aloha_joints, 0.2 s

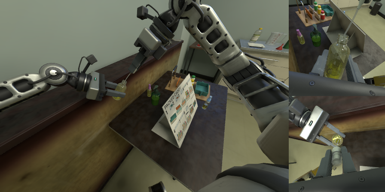R joints 79 43 -45 111 -84 90 -157, 431 -98 380, 23 56 -80, 72 -65 -24, 21. L joints 80 36 -81 99 -63 44 -44, 453 -39 275, 1 -85 -52, -100 1 -5, 38. Torso joints 397. Base. Head -19 41. Camera 120 -27 528, 71 -25 -66, -33 -95 0
[1.402, 0.637, -1.406, 1.736, -1.106, 0.775, -0.762, 0.34, 1.371, 0.750, -0.787, 1.942, -1.463, 1.577, -2.736, 0.19, 0.397, 0.000, 0.000, 0.000, -0.332, 0.721]

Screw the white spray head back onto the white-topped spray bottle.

[1.402, 0.637, -1.406, 1.736, -1.105, 0.775, -0.762, 0.00, 1.341, 0.733, -0.812, 1.947, -1.508, 1.544, -2.738, 0.00, 0.397, 0.000, 0.000, 0.000, -0.332, 0.720]
